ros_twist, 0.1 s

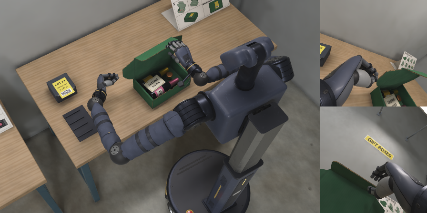R 512 40 1079, 90 14 -42, 42 7 91, 26, tips 15 27 124, 21 67 125, 4 67 125, -12 68 122, -28 70 109. L 559 319 979, 15 -93 -34, -99 -16 0, 0, tips 14 -41 123, 21 -51 125, 4 -50 125, -13 -51 122, -28 -53 109. Base. Camera -468 717 2502, 43 -28 -86, -50 -87 4

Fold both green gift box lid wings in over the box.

right_twist: {linear: {x: -0.005, y: -0.001, z: 0.003}, angular: {x: 0.00, y: 0.00, z: 0.00}}
right_gripper: {position: 0.026}
right_thumb: {thumb_x: 0.000, thumb_y: 0.000, thumb_z: 0.000}
right_index: {index_x: 0.000, index_y: 0.000, index_z: 0.000}
right_middle: {middle_x: 0.000, middle_y: 0.000, middle_z: 0.000}
right_ring: {ring_x: 0.000, ring_y: 0.000, ring_z: 0.000}
right_little: {little_x: 0.000, little_y: 0.000, little_z: 0.000}
left_twist: {linear: {x: 0.000, y: 0.000, z: 0.000}, angular: {x: 0.00, y: 0.00, z: 0.00}}
left_gripper: {position: 0.001}
left_thumb: {thumb_x: 0.000, thumb_y: 0.000, thumb_z: 0.000}
left_index: {index_x: 0.000, index_y: 0.000, index_z: 0.000}
left_middle: {middle_x: 0.000, middle_y: 0.000, middle_z: 0.000}
left_ring: {ring_x: 0.000, ring_y: 0.000, ring_z: 0.000}
left_little: {little_x: 0.000, little_y: 0.000, little_z: 0.000}
cmd_vel: {linear: {x: 0.000, y: 0.000}, angular: {z: 0.00}}
